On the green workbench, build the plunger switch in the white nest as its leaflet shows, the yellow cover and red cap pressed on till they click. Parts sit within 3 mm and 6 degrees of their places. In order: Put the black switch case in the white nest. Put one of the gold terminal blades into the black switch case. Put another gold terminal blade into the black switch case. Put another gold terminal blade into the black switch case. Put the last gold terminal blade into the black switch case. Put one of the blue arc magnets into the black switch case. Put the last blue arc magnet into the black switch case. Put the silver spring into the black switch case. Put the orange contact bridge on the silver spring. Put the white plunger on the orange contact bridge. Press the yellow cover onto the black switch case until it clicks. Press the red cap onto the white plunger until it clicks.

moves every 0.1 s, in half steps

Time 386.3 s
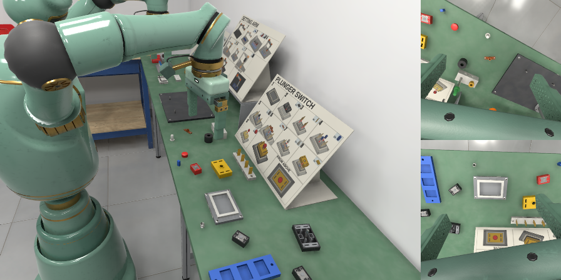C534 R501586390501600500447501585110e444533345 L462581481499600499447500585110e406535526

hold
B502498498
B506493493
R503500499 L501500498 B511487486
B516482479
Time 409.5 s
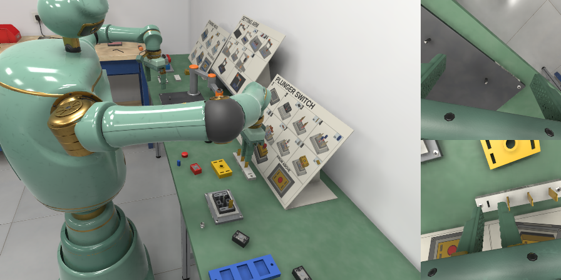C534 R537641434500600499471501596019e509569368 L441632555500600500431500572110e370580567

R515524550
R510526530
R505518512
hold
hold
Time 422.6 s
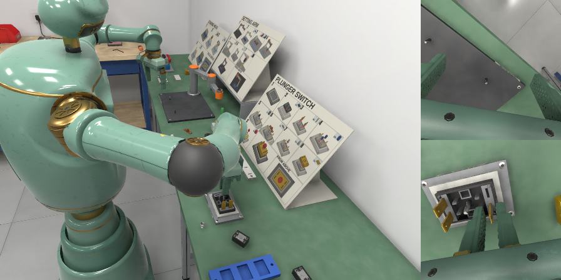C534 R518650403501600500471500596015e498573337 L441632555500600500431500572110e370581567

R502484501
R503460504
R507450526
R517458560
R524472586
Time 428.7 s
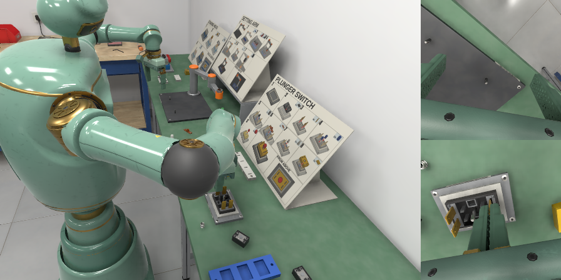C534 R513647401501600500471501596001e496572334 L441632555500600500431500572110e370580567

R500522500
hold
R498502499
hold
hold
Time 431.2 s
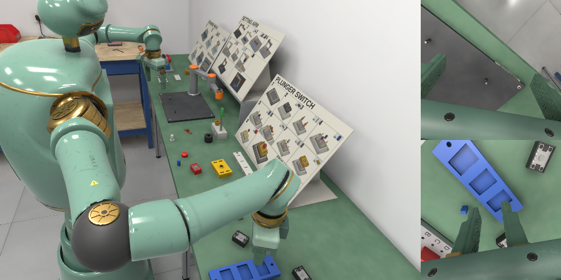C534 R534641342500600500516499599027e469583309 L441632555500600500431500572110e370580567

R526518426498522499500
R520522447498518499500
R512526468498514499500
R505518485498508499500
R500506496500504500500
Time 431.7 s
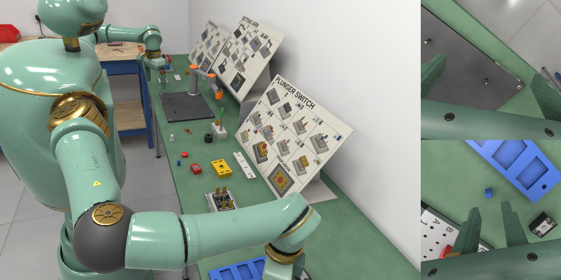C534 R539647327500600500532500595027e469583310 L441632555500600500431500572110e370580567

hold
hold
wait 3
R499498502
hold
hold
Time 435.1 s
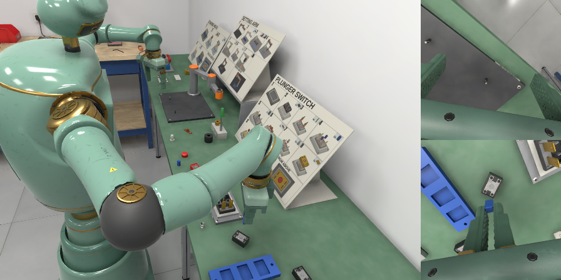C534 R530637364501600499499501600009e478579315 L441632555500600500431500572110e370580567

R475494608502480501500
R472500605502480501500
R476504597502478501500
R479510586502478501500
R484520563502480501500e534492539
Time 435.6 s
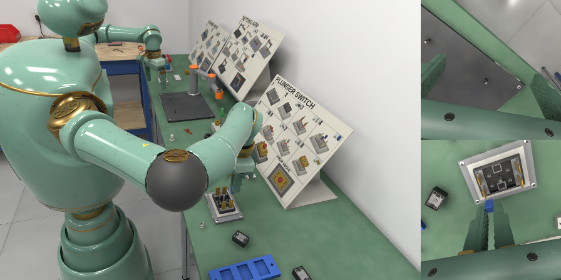C534 R524638393500600499477501597009e491573328 L441632555500600500431500572110e370580567

R489524539503484499500e520494526
R493516519501490498500e512500517
R497504505500496500500
hold
hold
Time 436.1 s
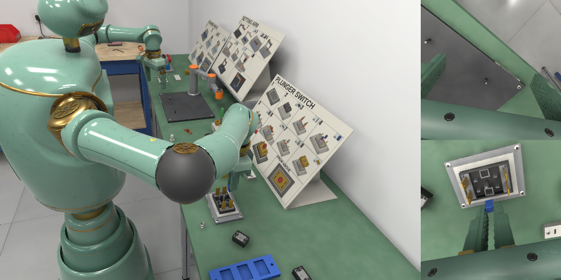C534 R523641397501600500471500596009e494573332 L441632555500600500431500572110e370581567

R499524497
R499546497
R500544500
R500528500
R498518499
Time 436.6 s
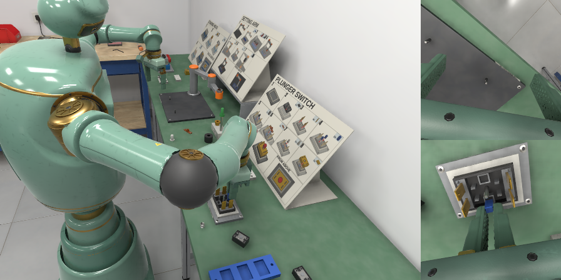C534 R523650397500600500471500596009e495576332 L441632555500600500431500572110e370581567

R498514499
R500514500
R500514500
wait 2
R500500500
hold
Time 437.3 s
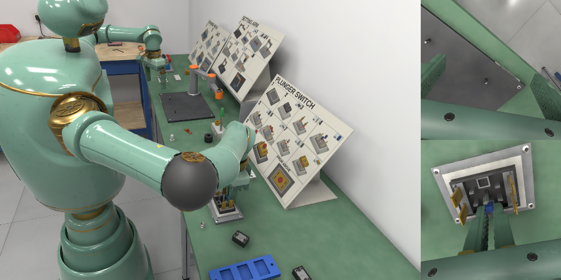C534 R523653397501600500471500596009e496578333 L441632555500600500431500572110e370581567

R500500500500500500514
R500500500500500500508
hold
hold
R498494499
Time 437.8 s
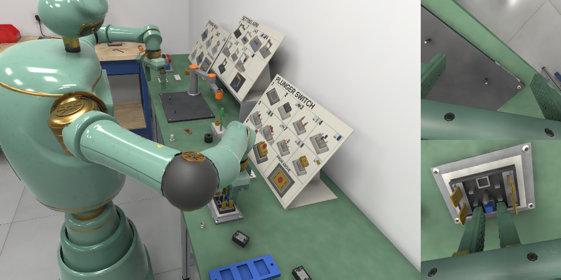C534 R523653397500600500471500596017e496578333 L441632555500600500431500572110e370581567

R498472499
R496450503500498500500
R476446521500490500500
R455454545500484500500
R439470559500480500500
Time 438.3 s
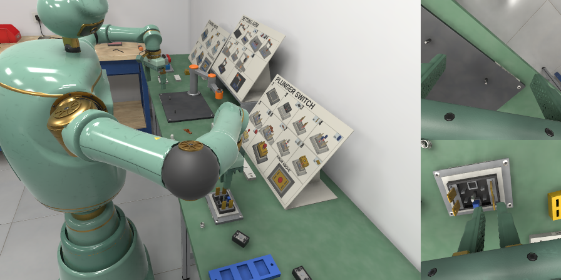C534 R518642401501600500465500594017e496573334 L441632555500600500431500572110e370581567

R430484568499476502500
R429492570499476502500
R426496570500476500510
R426500570502476501500
R427504569501476503500
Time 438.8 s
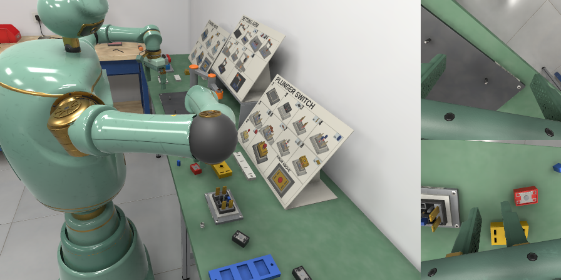C534 R499640421501600500444501583027e504568351 L441632555500600500431500572110e370580567

R427508569501476503500
R429512570502478501500
R435516563502478501500
R446520554502476501500
R463524537502478501500
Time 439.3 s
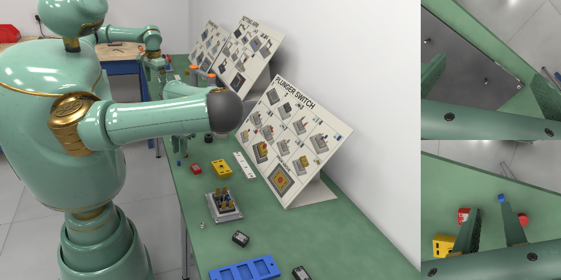C534 R480644440501600499426501567027e509568376 L441632555500600500431500572110e370580567

R478528522502482501500
R488518510502490501500
hold
hold
hold
R503518499500498500500
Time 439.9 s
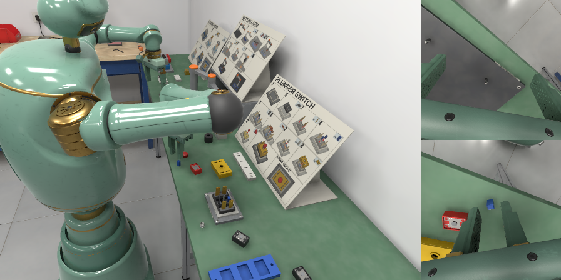C534 R478647442500600500422500562027e510571381 L441632555500600500431500572110e370581567

R503536499500496500500
R501538498
R501530498
R500518500
R498510499
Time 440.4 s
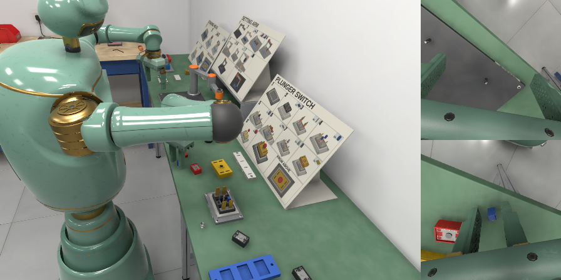C534 R479656442500600500421500561027e511577381 L441632555500600500431500572110e370581567

hold
hold
hold
R500498500500500500473
hold
hold
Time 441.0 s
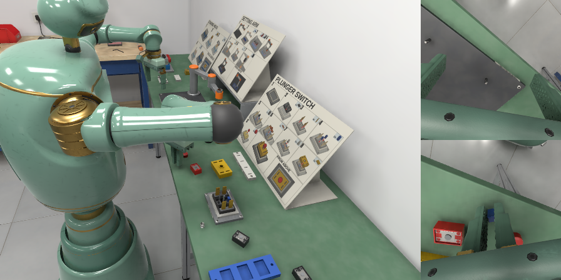C534 R478656441500600500421500561011e511578381 L441632555500600500431500572110e370581567

hold
R501486498500502500500
R503462495500508500500
R513444479500516500500
R531436455500520500500
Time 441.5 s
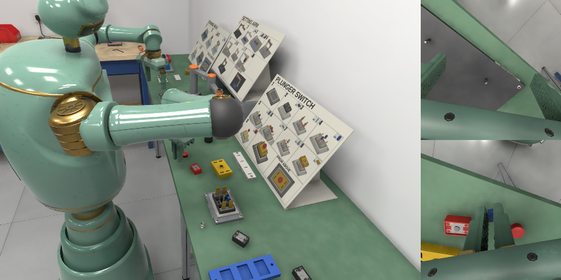C534 R480649440500600500425500566009e510572378 L441632555500600500431500572110e370581567

R547442434500524500500
R556454421498526499500
R561466414497526501500
R563476411497526501500
R564484409498526499500
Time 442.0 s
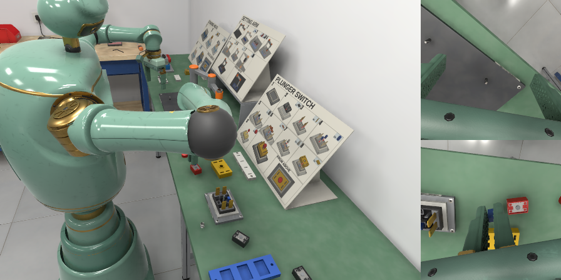C534 R493638421500600501441499580009e502566348 L441632555500600500431500572110e370581567

R566492408498526499500
R562500413498526499500
R556506421498526499500
R546514436498524499500
R531524457498522499500
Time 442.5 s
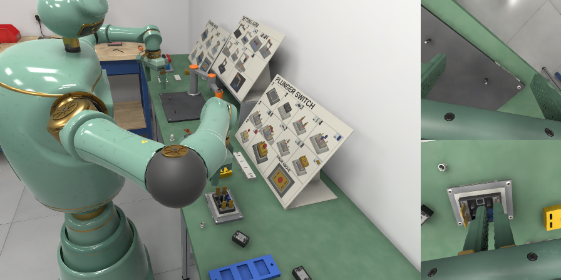C534 R510638396500600501464499593009e490572327 L441632555500600500431500572110e370581567

R516524477498516499500
R507512490498508499500
hold
hold
R498522499
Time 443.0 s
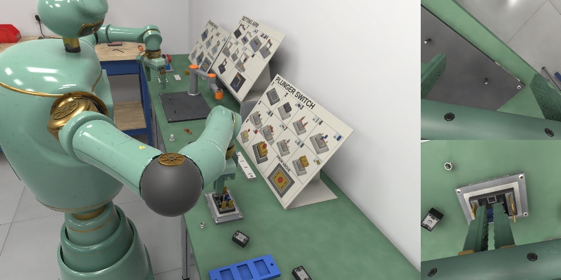C534 R512641393501600500471500596009e489573326 L441632555500600500431500572110e370581567

R500544500
R500542500
R500528500
R498518499
R498514499
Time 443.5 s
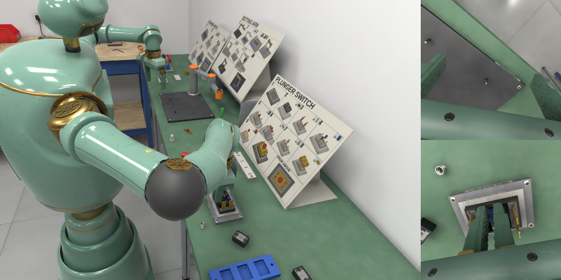C534 R512650393501600500471500596009e491577327 L441632555500600500431500572110e370581567

R500514500
R500514500
R500508500
hold
hold
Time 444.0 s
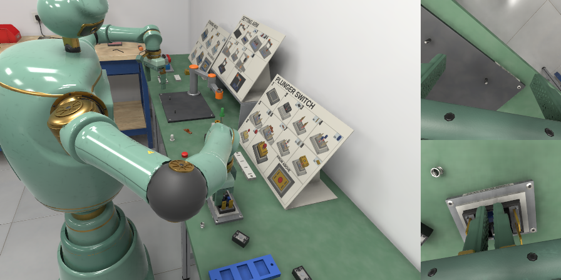C534 R512653393501600500471500596009e491578327 L441632555500600500431500572110e370581567

R498500499500500500515
R498500499500500500508
hold
hold
R500484500
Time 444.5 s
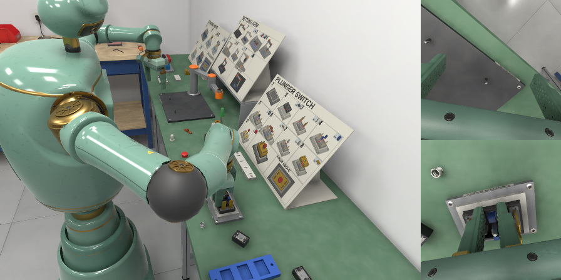C534 R512653393501600500471500596017e491578327 L441632555500600500431500572110e370581567

R500456500
R490440484
R472442457
R460464437
R456498431
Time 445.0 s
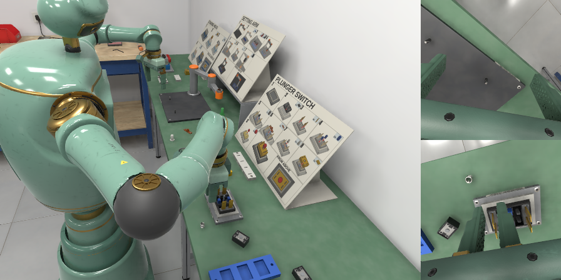C534 R506641384501600501471500596017e482577318 L441632555500600500431500572110e370581567

R463524445499500502512
R476538468
R488532483
R496516494
hold
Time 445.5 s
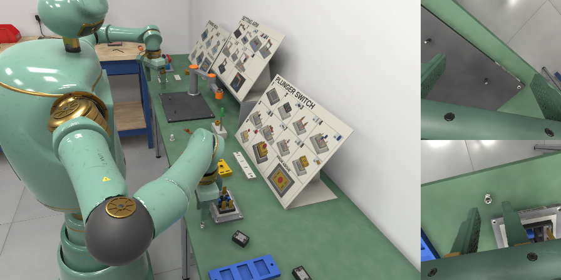C534 R502647377500600500471500596029e473583312 L441632555500600500431500572110e370581567

hold
R498498499
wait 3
R502522496
R505542494
R505544494
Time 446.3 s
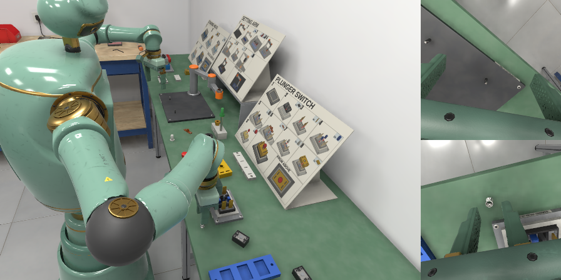C534 R502652377500600500471500596029e473583312 L441632555500600500431500572110e370581567

R501534498
R498522499
R498512499
hold
hold
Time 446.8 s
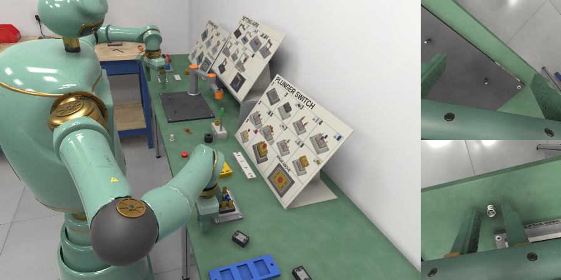C534 R502658376500600500471500596029e474584312 L441632555500600500431500572110e370581567

R500498500500500500471
hold
hold
hold
R500496500
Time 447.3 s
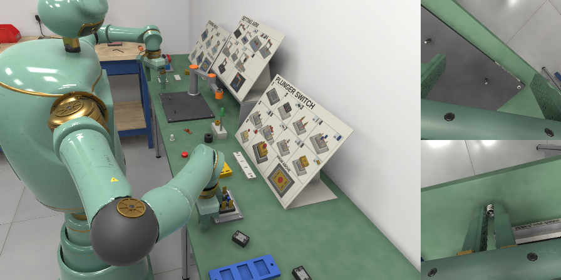C534 R503658376500600500471500596011e474584312 L441632555500600500431500572110e370581567

R499478502
R503454504
R511436514
R521428529
R535436547e553460538
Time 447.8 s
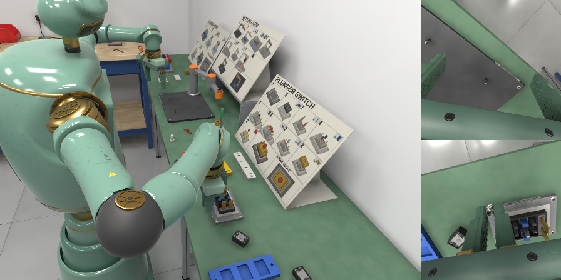C534 R506643381501600500471500596011e476581314 L441632555500600500431500572110e370581567

R546450559e563454552
R549474563e560460559
R544496556
R532514539
R516526522
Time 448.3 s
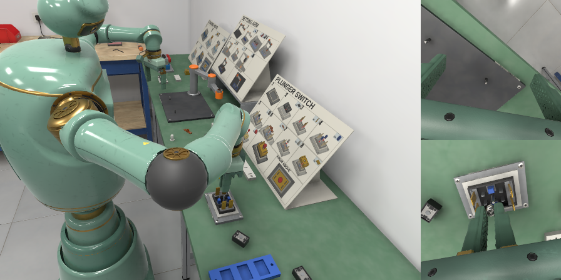C534 R517640395500600499471501596011e491572328 L441632555500600500431500572110e370580567

R505520507
R500506500501500498500
hold
hold
R500510500
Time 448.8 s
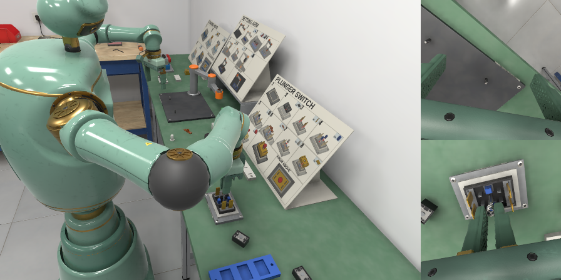C534 R518642395501600500471500596011e492573329 L441632555500600500431500572110e370580567

R500522500
R500526500
R498524499
R498522499
R498520499
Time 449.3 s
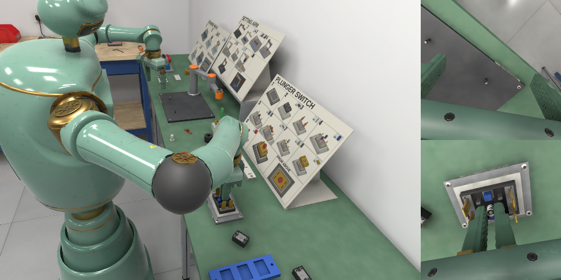C534 R518649395501600500471500596011e493576329 L441632555500600500431500572110e370580567

R500514500
R500508500
hold
hold
hold
R500500500500500500514
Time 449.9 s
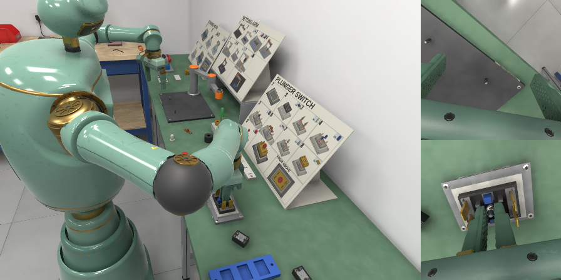C534 R518651395501600500471500596011e493577330 L441632555500600500431500572110e370580567

R500500500500500500508
hold
hold
R497484501
R497458505500498500500
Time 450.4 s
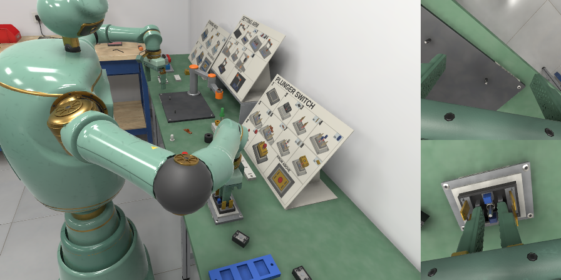C534 R518650395501600500471500596019e493576330 L441632555500600500431500572110e370580567

R490448529500496500500
R476460566500492500500
R467478593500488500500
R465488601500488500500
R463492605500488500510e543472598
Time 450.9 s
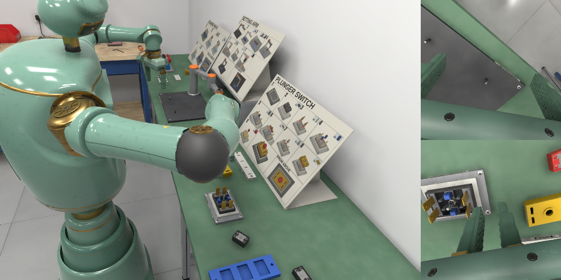C534 R513641411501600500464501593019e501570344 L441632555500600500431500572110e370580567

R463494605502486501500
R464496603502486501500
R464498603502488501500
R465498605502488501500
R466498604502488501500
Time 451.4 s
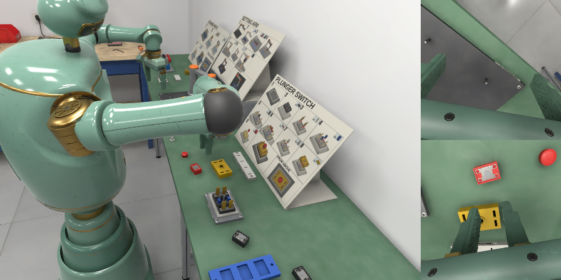C534 R503640440501600499453501588029e509565374 L441632555500600500431500572110e370580567

R463500605502488501500
R463504605502488501500
R465504605503486499500
R466504604503486499500
R464506603502488501500
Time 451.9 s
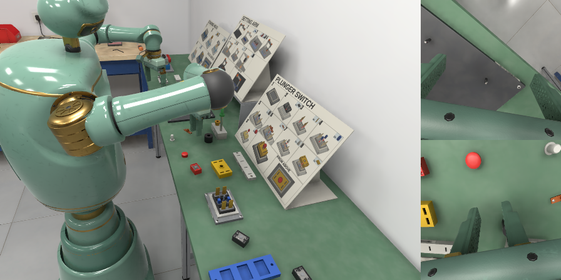C534 R492641471500600499442501581029e505567403 L441632555500600500431500572110e370580567

R466508604503488499500
R468512600503488499500
R470516590503488499500
R475520572503488499500
R484524550503488499500
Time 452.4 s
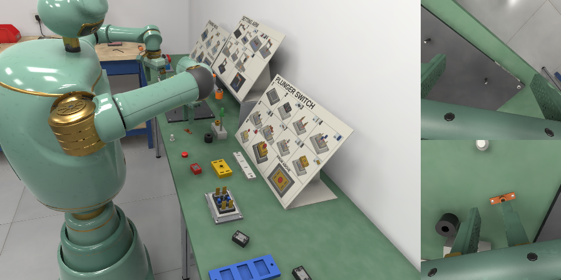C534 R484645497500600499433501574029e494575427 L441632555500600500431500572110e370580567

R493520528503492499500
R499510511
hold
hold
hold
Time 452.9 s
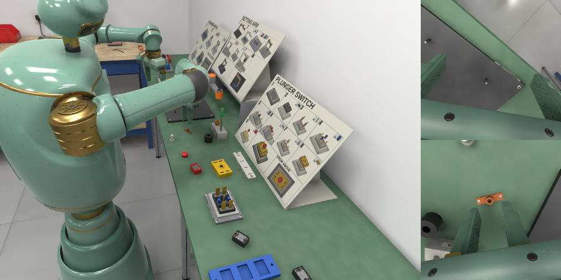C534 R483647500500600500430500572029e491578430 L441632555500600500431500572110e370580567

hold
R501500498
hold
R501500498
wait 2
R503522499
R504542500500498500500
R502544501
